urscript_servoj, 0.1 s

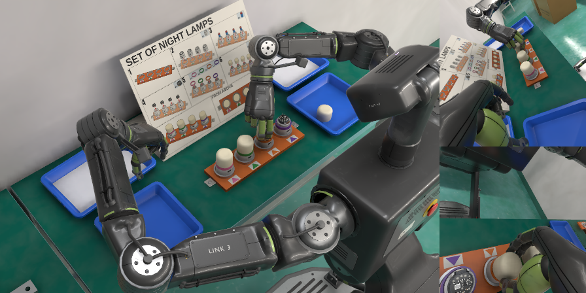R joints 85 27 -80 89 121 -87 -73, 403 -33 70, 0 1 -100, -71 70 1, 35, tips 14 19 124, 24 70 125, 6 69 124, -10 43 56, -22 42 50. L joints 112 70 -96 92 129 -83 -55, 431 313 170, -2 -1 -100, -17 98 0, 40, tips 15 -9 124, 15 -84 125, 7 -43 74, -10 -40 66, -22 -39 59. Torso joints 288. Base. Camera -256 712 1106, 50 -44 -75, -66 -75 0
servoj([1.4917, 0.4668, -1.3956, 1.5513, 2.1198, -1.5111, -1.2691]) # right
rq_move(161) # right
set_thumb([0.014, 0.019, 0.124]) # right
set_index([0.024, 0.070, 0.125]) # right
set_middle([0.006, 0.069, 0.124]) # right
set_ring([-0.010, 0.043, 0.056]) # right
set_little([-0.022, 0.042, 0.050]) # right
servoj([1.9563, 1.2156, -1.6834, 1.6047, 2.2564, -1.4548, -0.9547]) # left
rq_move(150) # left
set_thumb([0.015, -0.009, 0.124]) # left
set_index([0.015, -0.084, 0.125]) # left
set_middle([0.007, -0.043, 0.074]) # left
set_ring([-0.010, -0.040, 0.066]) # left
set_little([-0.022, -0.039, 0.059]) # left
set_torso([0.288])
set_base([0.000, 0.000, 0.0000])

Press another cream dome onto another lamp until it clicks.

servoj([1.4947, 0.4676, -1.3934, 1.5528, 2.1190, -1.5158, -1.2641]) # right
rq_move(201) # right
set_thumb([0.018, 0.050, 0.115]) # right
set_index([0.022, 0.055, 0.121]) # right
set_middle([0.006, 0.056, 0.120]) # right
set_little([-0.021, 0.041, 0.051]) # right
servoj([1.9575, 1.2163, -1.6830, 1.6066, 2.2564, -1.4550, -0.9533]) # left
set_middle([0.007, -0.043, 0.075]) # left
set_little([-0.021, -0.039, 0.059]) # left
set_base([0.000, 0.000, -0.0002])
